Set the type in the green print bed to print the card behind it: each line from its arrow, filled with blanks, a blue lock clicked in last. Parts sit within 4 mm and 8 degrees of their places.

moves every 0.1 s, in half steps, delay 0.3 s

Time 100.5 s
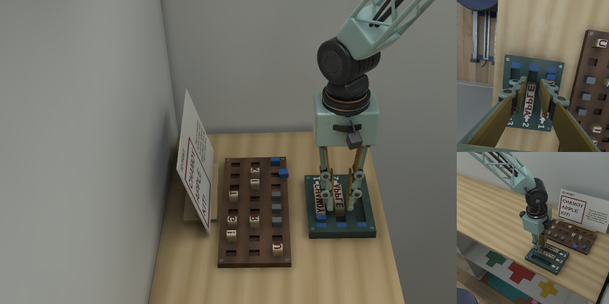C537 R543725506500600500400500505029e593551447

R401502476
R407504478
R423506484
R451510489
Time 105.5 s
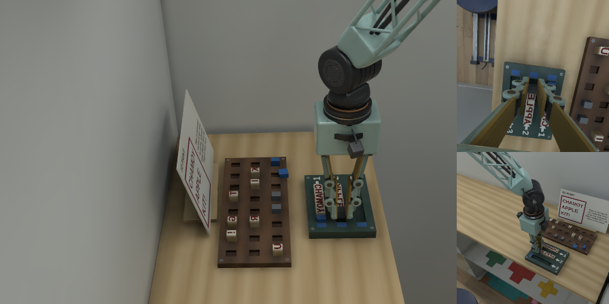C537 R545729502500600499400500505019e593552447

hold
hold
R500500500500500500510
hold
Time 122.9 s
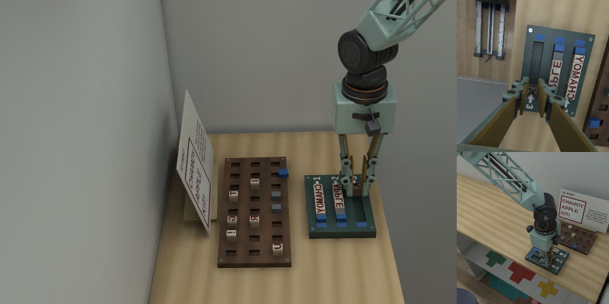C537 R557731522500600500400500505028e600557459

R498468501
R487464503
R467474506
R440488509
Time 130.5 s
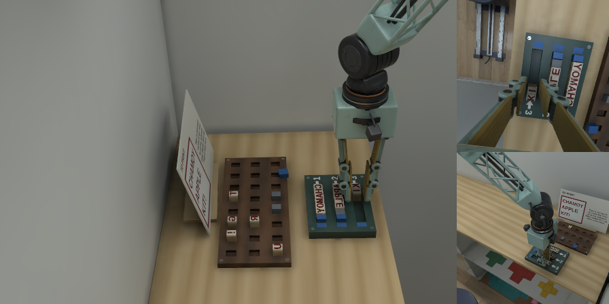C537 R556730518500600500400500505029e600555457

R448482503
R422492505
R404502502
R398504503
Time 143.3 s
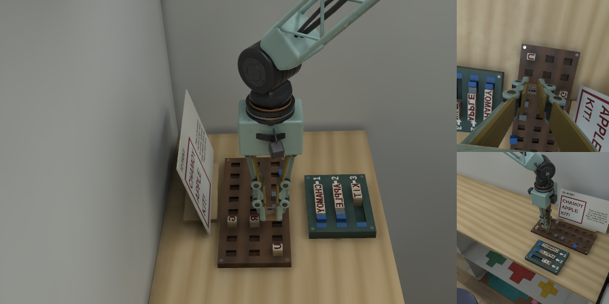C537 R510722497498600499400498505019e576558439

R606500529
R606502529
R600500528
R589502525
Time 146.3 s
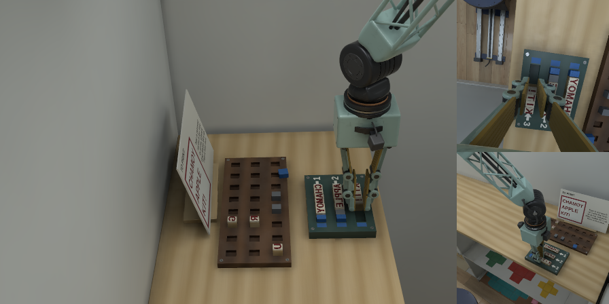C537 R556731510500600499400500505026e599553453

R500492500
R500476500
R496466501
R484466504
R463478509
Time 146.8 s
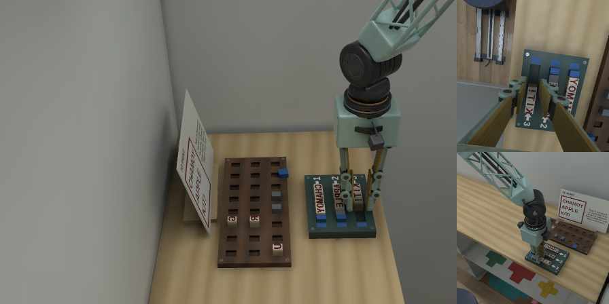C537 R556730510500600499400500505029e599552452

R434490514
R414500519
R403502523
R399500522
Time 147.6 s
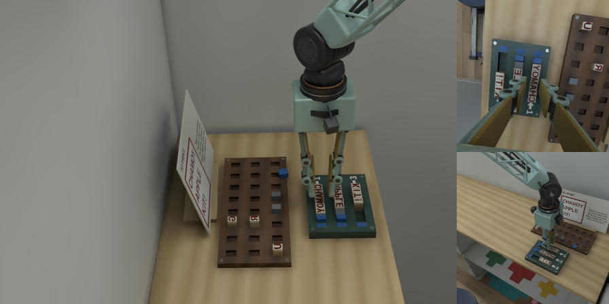C537 R531724516501600499400501505029e585561452

R454510511
R478510505
hold
R500502500
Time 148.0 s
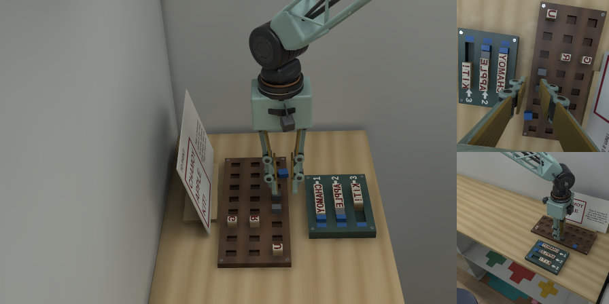C537 R514725520502600499400502505029e577569454

hold
hold
R499516502
R499532502
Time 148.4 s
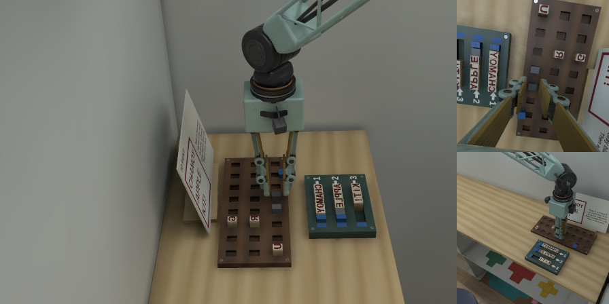C537 R512726520500600499400500505029e577569454

R499532502
R500516500
R500504500
hold
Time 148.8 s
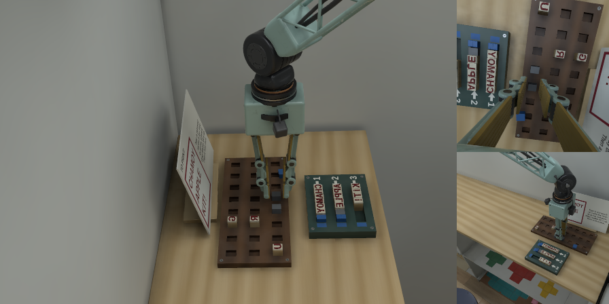C537 R512729520500600499400500505029e576571455

hold
R500498500500500500482
hold
hold
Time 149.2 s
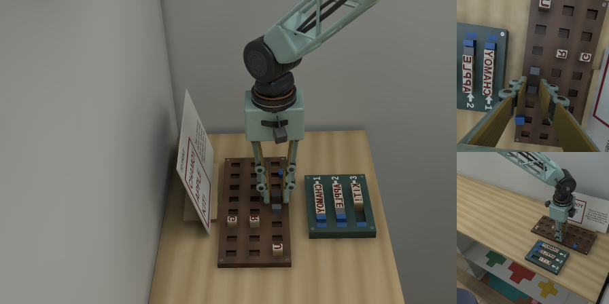C537 R512731520500600499400500505029e575572455

hold
hold
hold
R500498500
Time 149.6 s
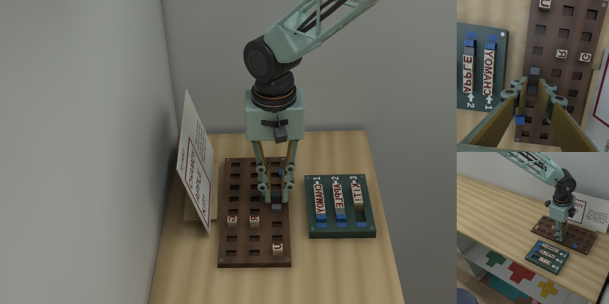C537 R512731520500600499400500505019e575572455

R500484500
R501470498
R509462496
R523464491
R552472482
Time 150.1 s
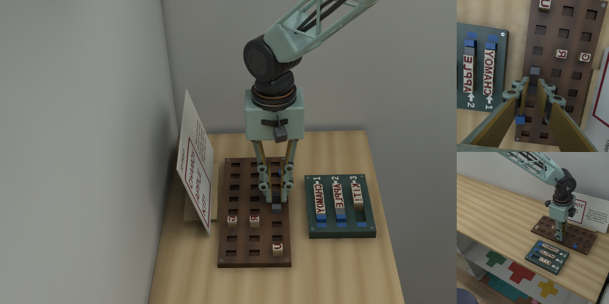C537 R512730520500600499400500505019e575571455

R577480474
R592490470
R599496468
R600500466
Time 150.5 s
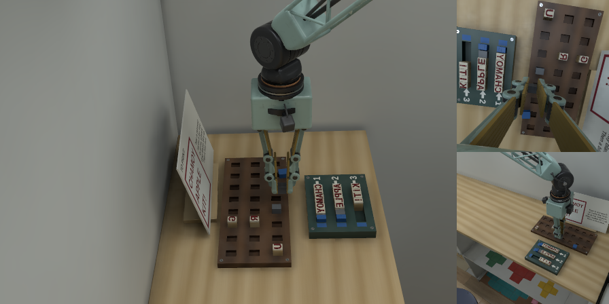C537 R519723518500600500400500505019e583561451

R599498468
R595498469
R584500472
R559508480
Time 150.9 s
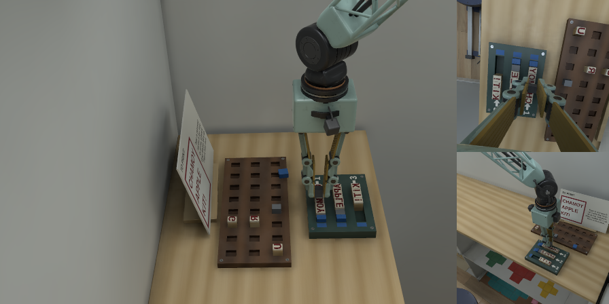C537 R540722511498600500400498505019e595551448

R534514490
R513522497
R504526501
R499518502
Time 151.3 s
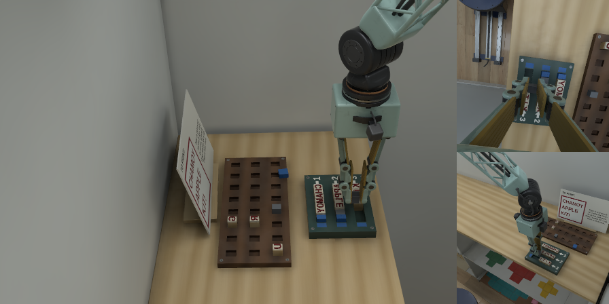C537 R555722505499600500400499505019e601547446

hold
hold
hold
R500502500
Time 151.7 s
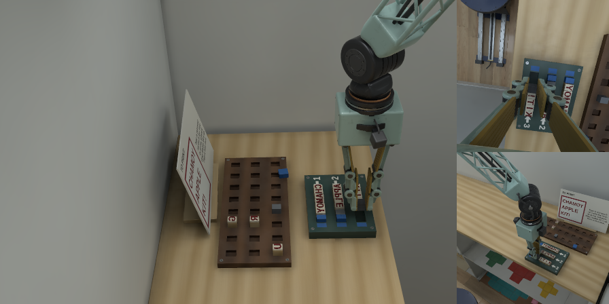C537 R556727506500600499400500505019e600549449

R499506502
R499510504
R499512504
R499512502
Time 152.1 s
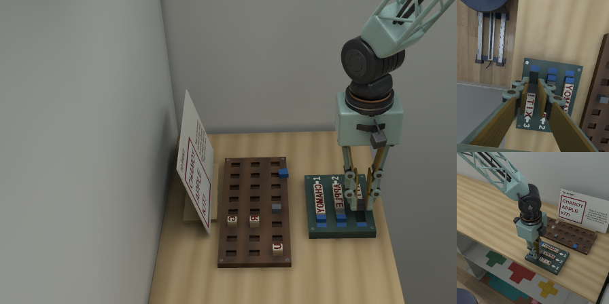C537 R556727506500600499400500505019e600549449

R499512502
R499512502
R499512502
R500510500
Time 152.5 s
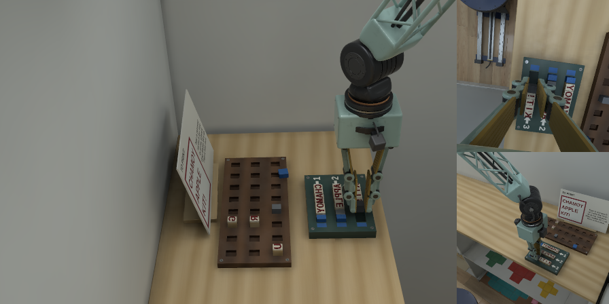C537 R556729506500600499400500505019e599551450

hold
hold
hold
R500500500500500500510
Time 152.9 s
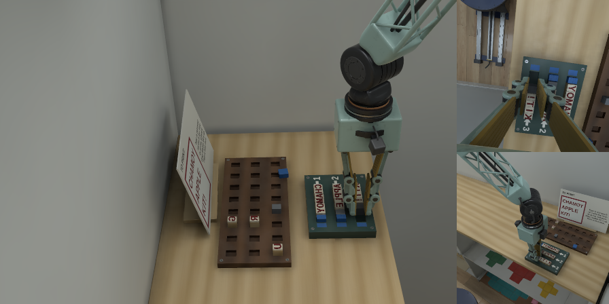C537 R556731506500600499400500505019e598552451

hold
hold
hold
R500494500
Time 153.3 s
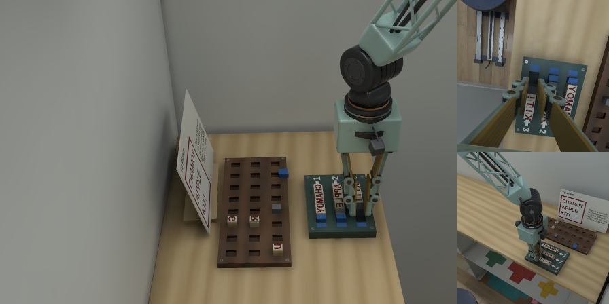C537 R556731506500600499400500505019e598552451

R500478500
R496466501
R487464501
R466476504
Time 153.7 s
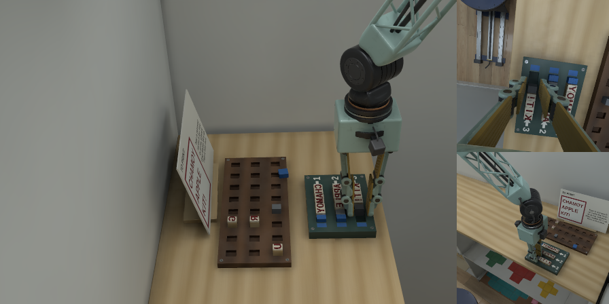C537 R556730506500600499400500505029e599551450

R437488504
R416498505
R403502506
R401502507
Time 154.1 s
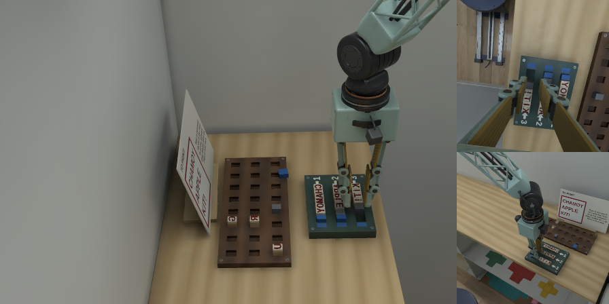C537 R551724507500600499400500505029e597550448

R397502506
R401504507
R407504507
R424506505
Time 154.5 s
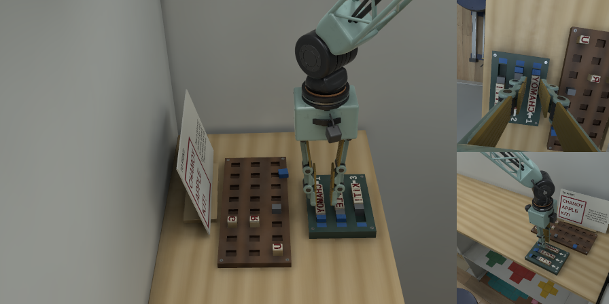C537 R534724508501600499400501505029e588555448

R451510504
R475510502
hold
hold
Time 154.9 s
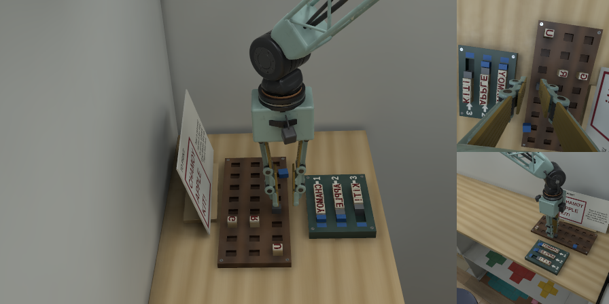C537 R515724510502600499400502505029e577563448

hold
hold
R500518500
R500532500
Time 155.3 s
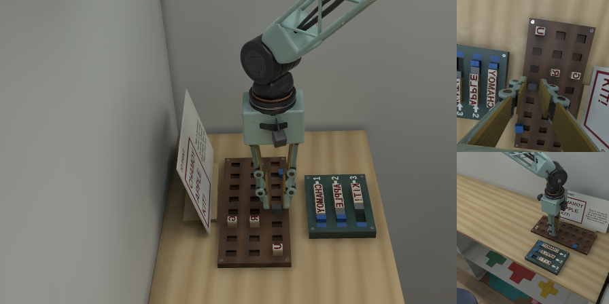C537 R511726510500600499400501505029e576565448

R500534500
R500518500
hold
hold
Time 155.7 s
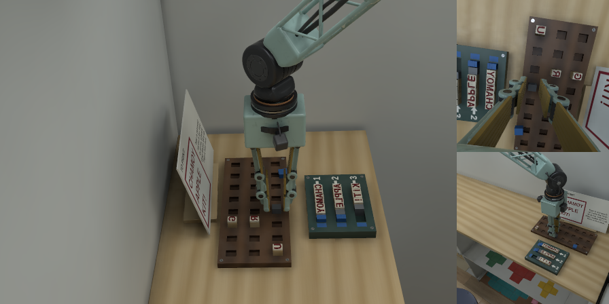C537 R511730510500600499400500505029e574567450

hold
R500500500500500500482
hold
hold
hold
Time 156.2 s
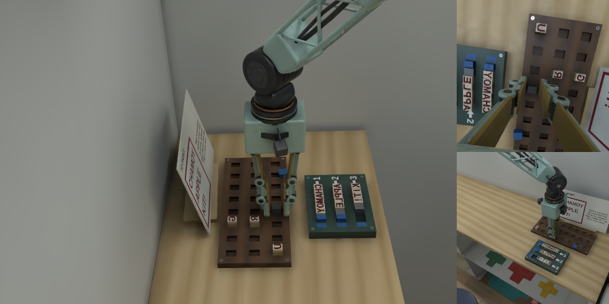C537 R511731510500600499400500505029e574568450

hold
hold
R500490500
R500474500
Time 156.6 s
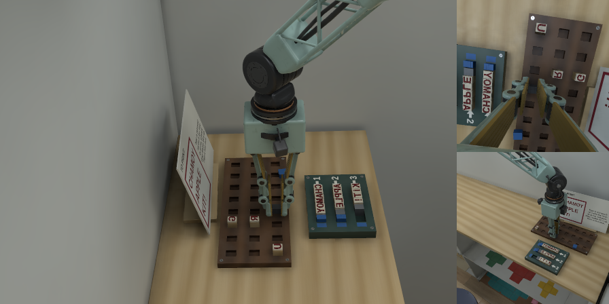C537 R511731510500600499400500505019e574568450

R506462500
R515462498
R537470493
R563478487
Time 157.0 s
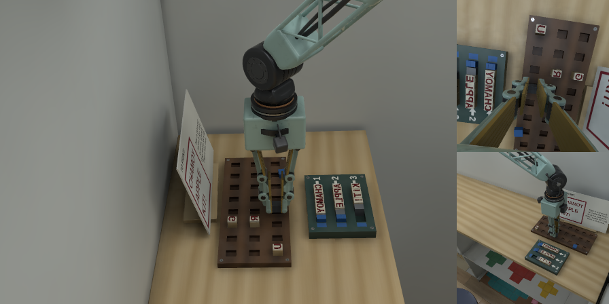C537 R512727510500600500400500505019e576565448

R585486485
R598494482
R602498481
R602498481
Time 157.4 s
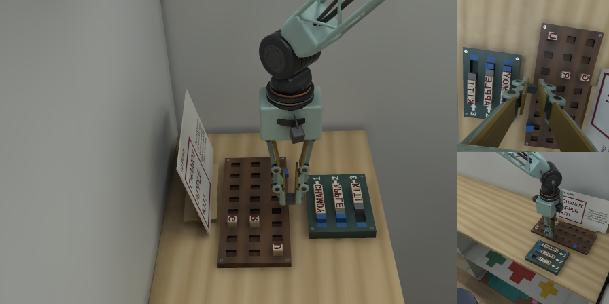C537 R521722508499600500400499505019e581559446

R598500482
R591500484
R571504487
R548508492
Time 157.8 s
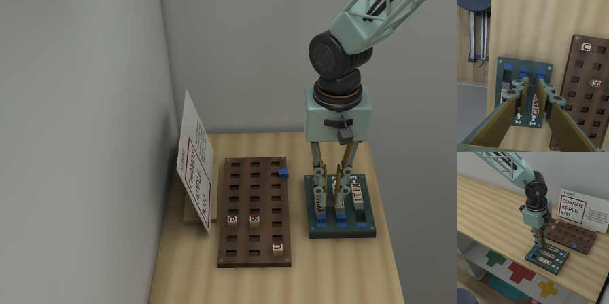C537 R545722503498600500400498505019e596548444

R522518495
R506524500
R499524502
hold
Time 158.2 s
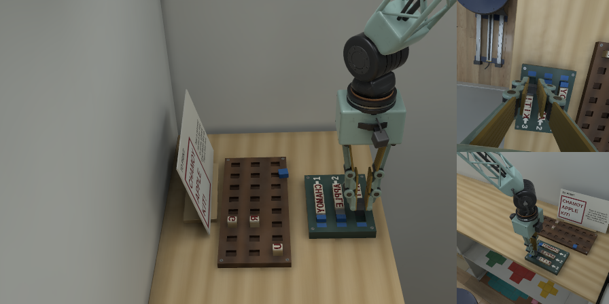C537 R555723501499600499400499505019e601545444

R499502502
hold
hold
R500502500
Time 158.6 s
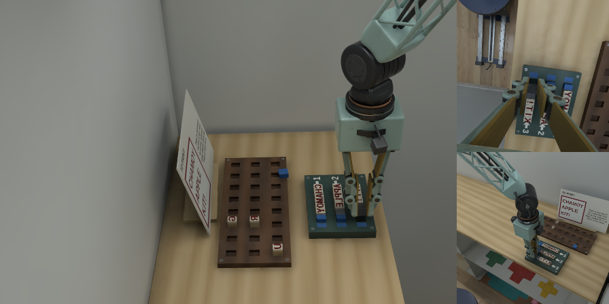C537 R556727502500600499400500505019e599548447

R499506502
R499510502
R499512502
R501512502
R501512502
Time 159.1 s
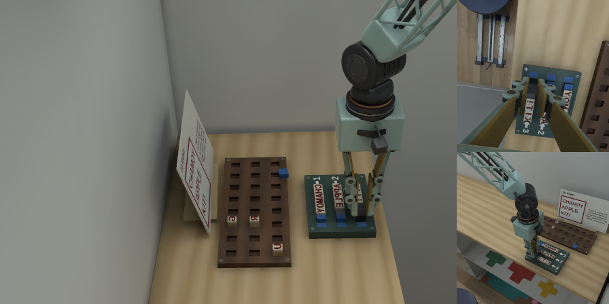C537 R556727502500600499400500505019e599548447

R499512502
R499510502
R500506500
R500502500
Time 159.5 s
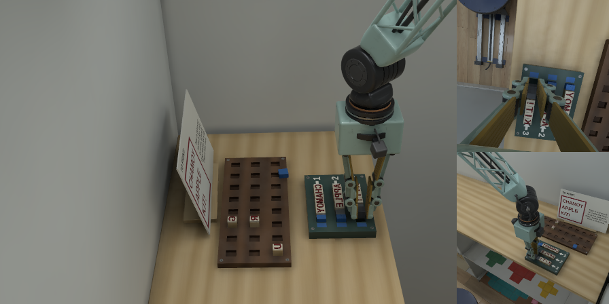C537 R556730502500600499400500505019e598550449

hold
hold
R500500500500500500510
hold
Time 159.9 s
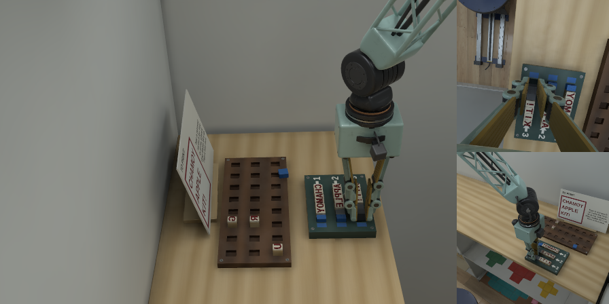C537 R556731502500600499400500505019e598550449

hold
hold
R500498500
R500486500
R500472500
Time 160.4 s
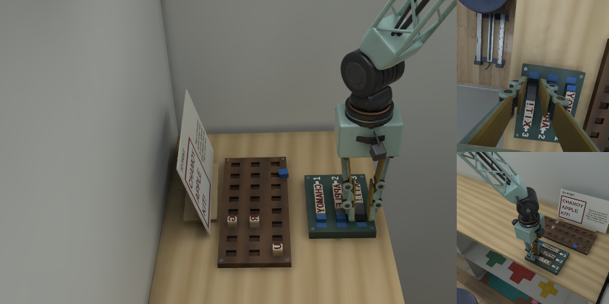C537 R556731502500600499400500505029e598550449

R495468503502504501500
R489474512502512499500
R478482521503522495500
R467488531506530493500
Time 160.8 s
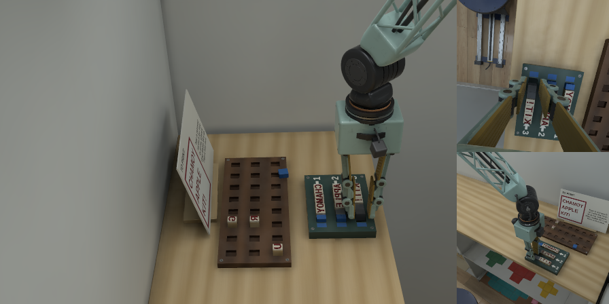C537 R556727502500600500400500505029e599548447

R462494534508534494500
R462498536508536494500
R464502534508536492500
R462504536508536492500
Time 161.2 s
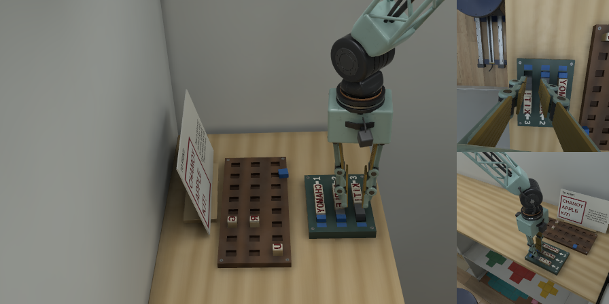C537 R550724507503600502403503522029e595550446

R460500535510536494500
R462500536510536494500
R462502536510536494500
R462504534508536494500
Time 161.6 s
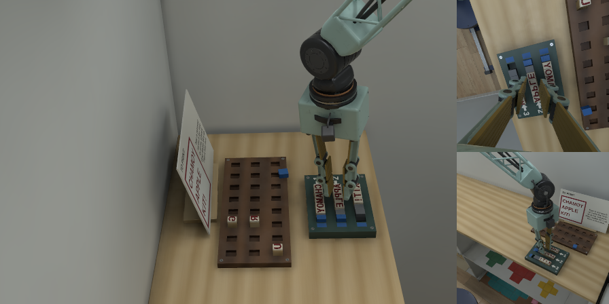C537 R543724515510599505412507548029e588556449

R464502536510534494500
R462500536510536492500
R462500536510536492500
R462502536510536494500
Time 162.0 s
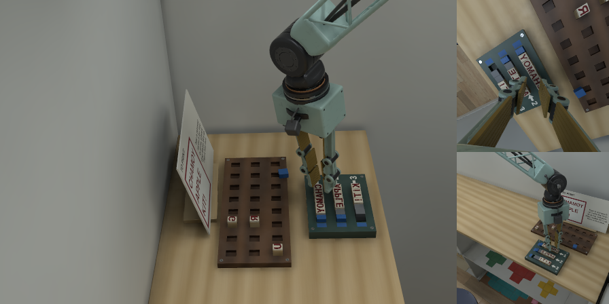C537 R536724521516599506426508567029e582562451

R464504536510534494500
R462502536508534494500
R461506538508534494500
R463508538510536492500
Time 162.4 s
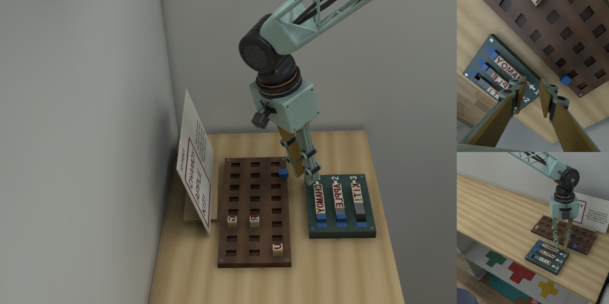C537 R527723530524597506450507587029e573575456

R463514538510536492500
R464518536508532494500
R475518526507524496500
R486516515505514497500
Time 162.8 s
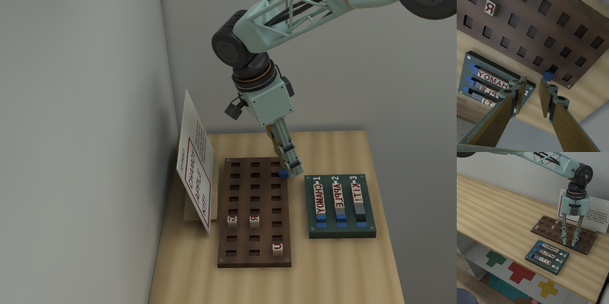C537 R519724538531595504475504597029e565590462

R495508505
R499504504
hold
hold
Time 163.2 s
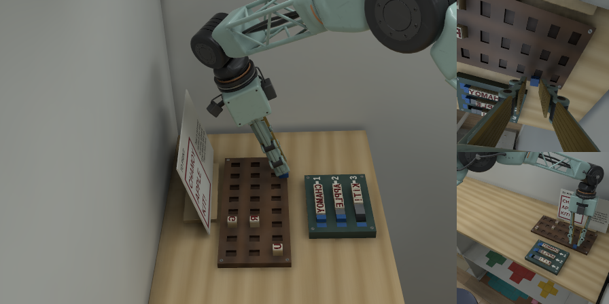C537 R514728542535594502491502600029e561600465

R500512500502500501500
R498522501
R498522501500502500500
R499512502
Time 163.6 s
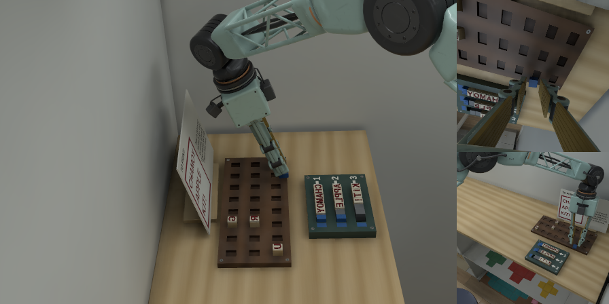C537 R514728543534594502491501600029e561599465

hold
hold
hold
R500500500500500500482
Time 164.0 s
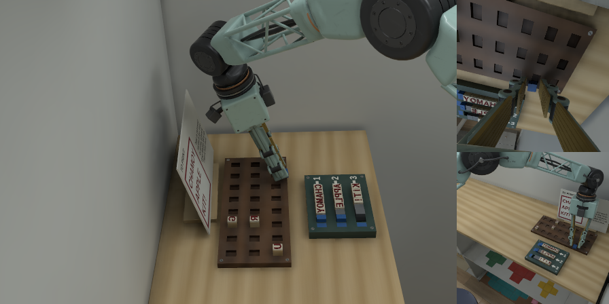C537 R514732543534594502492501600029e560602466

hold
hold
hold
hold
hold
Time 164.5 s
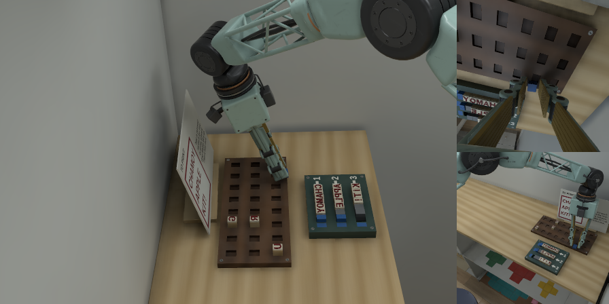C537 R514732543534594502492501600019e560602466

R500498500
R500488500
R500478500499500502500
R504474501500500506500
R510478503499500510500
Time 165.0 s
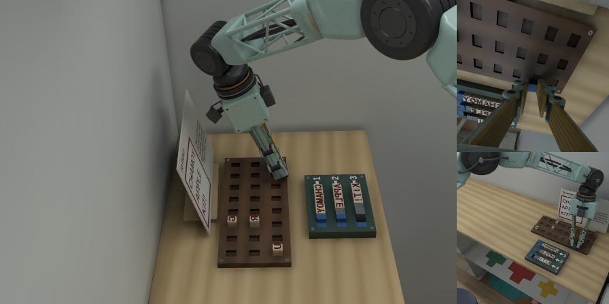C537 R514731543534594502492501600019e561601466

R517484506498502522500
R522486510498502532500
R526488511498502541500
R526492511498504541500
